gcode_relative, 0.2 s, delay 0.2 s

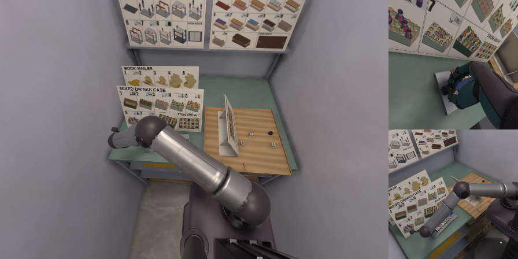R 413 481 43, 2 -2 -100, 79 -62 3, 19, tips 10 31 123, 26 64 125, 7 66 125, -10 43 56, -22 42 51. Base. Head 3 57. Camera 11 161 842, 54 2 -84, 5 -100 0

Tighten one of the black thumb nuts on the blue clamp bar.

G91 G1 X0.0 Y0.0 Z0.0 A0.0 B0.0 C0.0 S36.0
M100 (thumb) 3.6 -5.1 0.5
M100 (index) -0.5 2.8 0.1
M100 (middle) 0.1 2.8 0.2
M100 (ring) 0.3 -1.4 3.8
M100 (little) -0.6 -0.8 3.2
